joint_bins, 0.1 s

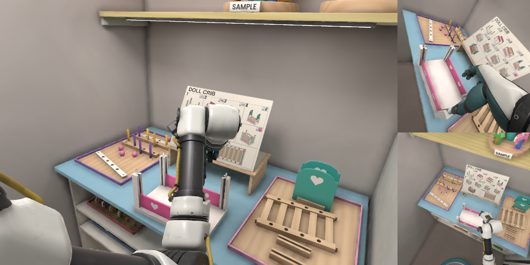R joints 31 23 103 35 -94 -4, 550 -300 217, 1 7 -100, 96 26 2, 83, tips 15 -3 125, 24 96 126, 7 95 126, -10 40 66, -21 39 60. Torso joints 351. Base. Camera -57 -364 601, 91 11 -40, 13 -99 3

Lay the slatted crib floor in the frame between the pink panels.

128 128 128 128 128 128 221 128 128 128 128 128 128 128 128 128 128 128 128 128 128 128 128 141 115 126
